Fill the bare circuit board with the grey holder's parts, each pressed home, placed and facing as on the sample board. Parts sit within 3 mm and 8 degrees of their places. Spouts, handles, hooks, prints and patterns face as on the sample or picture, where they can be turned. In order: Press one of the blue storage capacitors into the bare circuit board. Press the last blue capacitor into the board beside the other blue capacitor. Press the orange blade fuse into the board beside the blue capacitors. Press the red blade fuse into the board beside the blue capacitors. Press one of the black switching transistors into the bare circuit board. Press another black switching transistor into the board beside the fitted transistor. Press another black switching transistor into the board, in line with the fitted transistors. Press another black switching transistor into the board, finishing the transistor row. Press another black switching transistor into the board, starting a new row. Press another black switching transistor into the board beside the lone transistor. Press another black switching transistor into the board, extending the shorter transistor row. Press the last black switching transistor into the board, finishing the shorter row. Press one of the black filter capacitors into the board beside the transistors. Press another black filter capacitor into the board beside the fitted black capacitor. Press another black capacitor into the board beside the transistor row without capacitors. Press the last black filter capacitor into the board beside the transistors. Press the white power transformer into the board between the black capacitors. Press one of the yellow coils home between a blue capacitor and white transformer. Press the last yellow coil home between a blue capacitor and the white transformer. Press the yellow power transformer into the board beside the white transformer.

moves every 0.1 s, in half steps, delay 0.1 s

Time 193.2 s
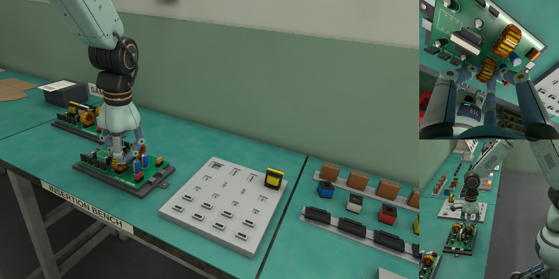C529 R452596394497600502590503456014t500477646i506509642m493509642e438471333

R499518498
R499520498
R498524497t500531482i478481479m521482480
R498528497
hold
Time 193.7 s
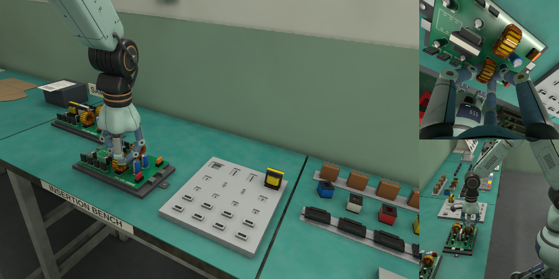C529 R452597394497600503590504456013t500478646i505510641m494510641e438472334

R500526497
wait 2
R500522497
R500518497
R500510497
R500504497
R500500497i478480478
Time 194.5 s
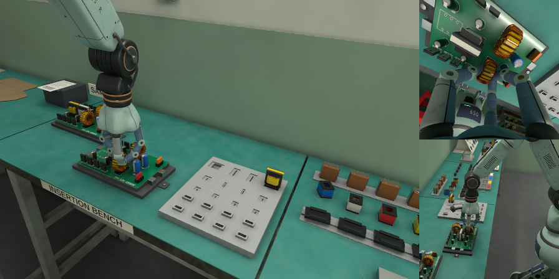C529 R451597394497600503590504456014t500479645i505511641m495511641e438472334

R502498499
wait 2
R500500497t500516493i488489491m512489492
Rt500500499i499500500m501500500
Rt500498500i502501500m498501500
Rt500496500i503502500m497502500
R500502500m497502500
Ri502501500m498501500
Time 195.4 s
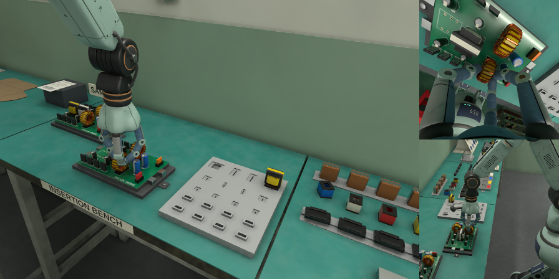C529 R451596393497600502590504456019t500475646i507512642m492512642e438472333

R500500500t500495500i510504501m492503501
R500490500i515504503m487503503
R502476499t500496501i515505504m486503504
R513450500t500498501i513502503m489502503
R530432500i507500502m493501502
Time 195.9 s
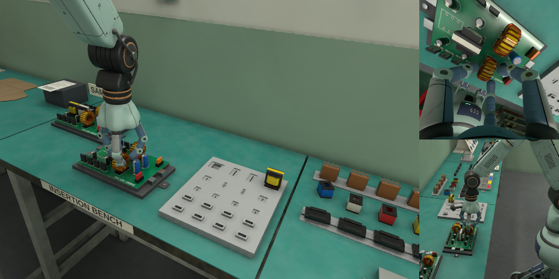C529 R452594393497600502590503456038t500470646i520516645m480515644e437471332

R556442497t500499500
R582462498499502498500
R606482497499506498500i501500500m498500500
R622496495497508500500
R628500495499508498500
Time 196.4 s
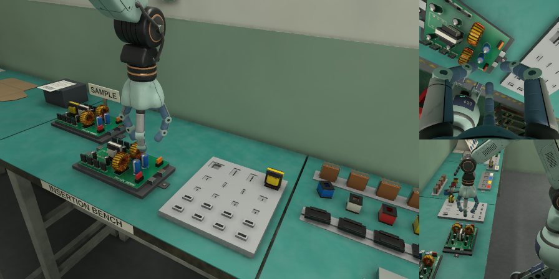C529 R469581393498600502589503454047t500468646i527516647m473516646e441469327

R628500495499506498500
R629502494499504498500
R628502495499504496500
R628502495
R628502495
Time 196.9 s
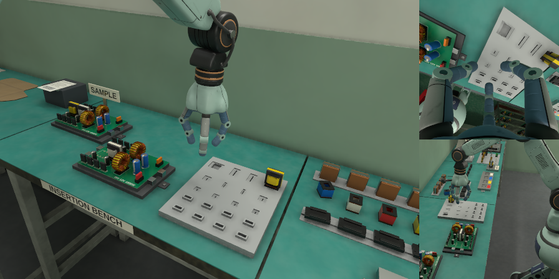C529 R504581392498600501586502449048t500468646i528516646m472516646e456478333

R629514494
R626530494
R605548495500496497500
R583560497499492496500
R554556499499492496500
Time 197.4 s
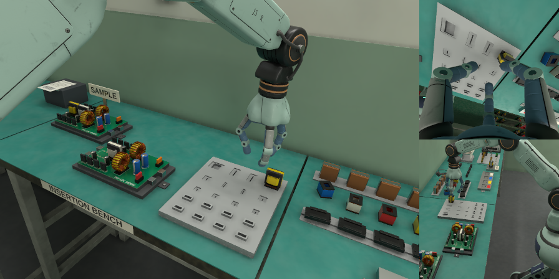C529 R537587390499600500586501450048t500468646i528516646m472516646e475495338

R533546500499494498500
R516530501
R503518500
R498508501502500499500
hold
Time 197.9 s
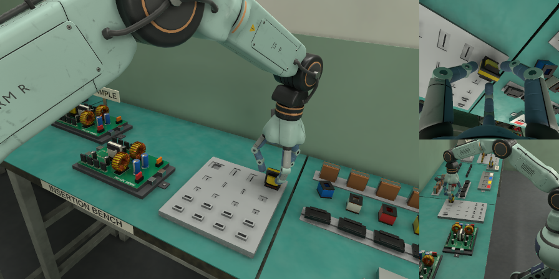C529 R546598390500600499589500454048t500468646i528516646m472516646e482505340

hold
hold
Rt500510500i491495500m509495500
R500502500t500505499i494496498m506497499
Rt500503500i497498500m503499500
Rt500502499i497499499m503499499
